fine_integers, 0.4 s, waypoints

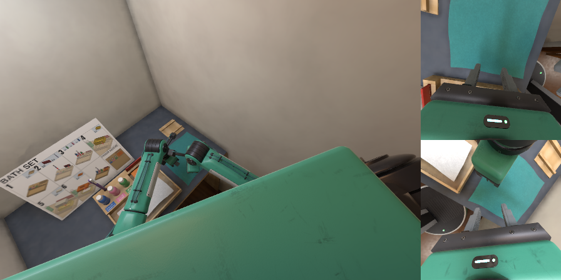R 472 -59 150, 30 15 -94, 92 -29 25, 48. L 550 12 86, 11 -20 -97, -87 -49 0, 48. Base. Head -21 57. Camera 114 -28 889, 51 -20 -84, -36 -93 0
47190,-5908,14964,24221,18334,5208,4829,54980,1230,8562,26010,-15171,3026,4830,0,0,0,-3703,9940

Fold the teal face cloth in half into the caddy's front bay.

55377,-9245,10728,20039,20919,2179,4829,55006,1218,8543,26014,-15195,2998,4830,5,-3,0,-3695,9940
